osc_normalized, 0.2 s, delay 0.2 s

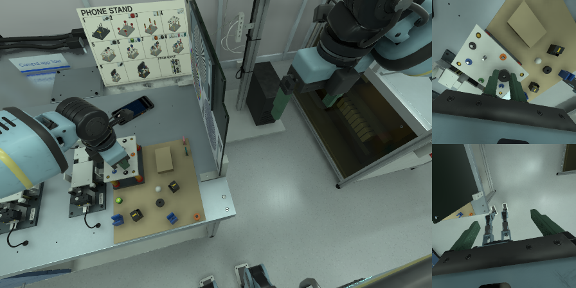R 393 -179 349, 0 0 -100, 0 -100 0, 110. L 508 249 108, 1 -1 -100, -90 -44 0, 24. Base. Camera 195 80 655, 46 -18 -87, -30 -95 4

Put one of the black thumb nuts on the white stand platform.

[0.000, 0.000, 0.000, 0.000, 0.000, 0.000, -1.00, 0.002, 0.001, 0.000, 0.005, -0.005, -0.665, 0.70, 0.000, 0.000, 0.000]
